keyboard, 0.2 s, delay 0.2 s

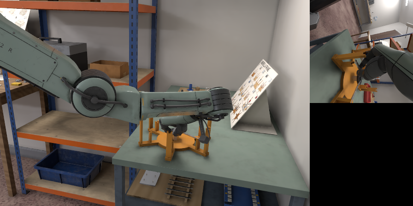R 78 394 844, 7 77 63, -95 -14 28, 0, tips 20 46 148, 22 66 150, 8 54 76, -13 51 67. Base. Camera 470, 1 32 95, 100 -3 0

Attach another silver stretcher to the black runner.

> d1 f3 s2
